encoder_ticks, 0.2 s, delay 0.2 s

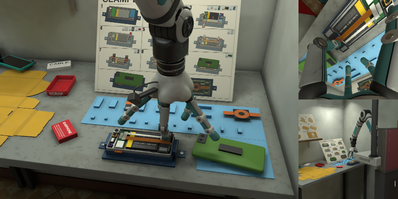R joints 10 36 106 0 38 -19, 570 -94 50, 0 0 -100, 99 14 0, 75, tips 0 -45 146, 113 -37 129, 27 37 147, -27 37 147, -111 -36 131. Torso joints 689. Base. Camera 81 -281 485, 74 37 -57, 42 -91 -4
2167,2453,3258,2048,2478,1836,75,0,-45,146,113,-37,129,27,37,147,-27,37,147,-111,-36,131,689,0,0,2048

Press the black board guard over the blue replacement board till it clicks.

2166,2475,3252,2048,2464,1837,76,0,-46,146,113,-37,129,27,38,147,-27,37,147,-114,-37,128,689,0,0,2048
